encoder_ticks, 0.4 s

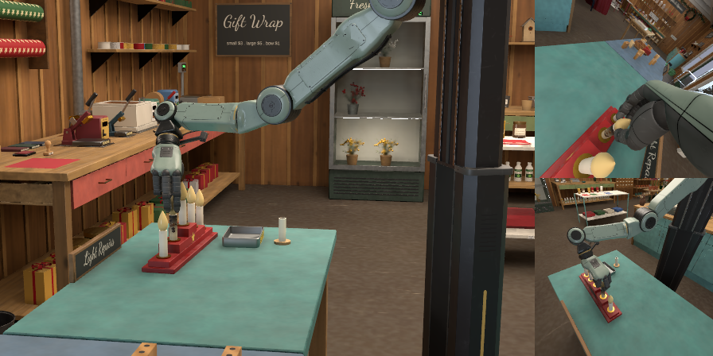R joints 35 43 46 34 -104 -112, 610 -246 157, 0 0 -100, 16 99 0, 17, tips 19 37 148, 31 73 150, 8 73 149, -14 52 67. Torso joints 824. Camera 703 1741 567, -17 -97 -17, -98 17 0
2446,2541,2568,2436,859,777,17,19,37,148,31,73,150,8,73,149,-14,52,67,824

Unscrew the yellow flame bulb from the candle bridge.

2450,2527,2594,2445,866,809,19,19,36,148,31,75,150,8,74,149,-14,51,67,823
